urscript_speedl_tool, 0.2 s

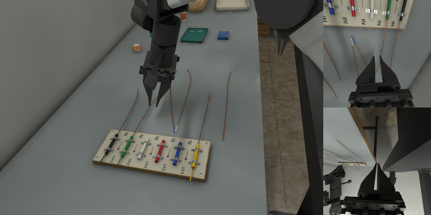R 299 334 642, -29 67 -69, 91 -3 -41, 4. L -55 363 490, -24 97 9, -96 -25 10, 14. Camera 1214, -6 61 79, 100 10 0

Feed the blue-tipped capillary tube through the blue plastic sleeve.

speedl(in_tool([0.000, 0.000, 0.000, 0.00, 0.00, 0.00]), a=5) # right
rq_move(243) # right
speedl(in_tool([-0.109, -0.082, 0.001, 0.28, 0.11, -0.32]), a=5) # left
rq_move(208) # left
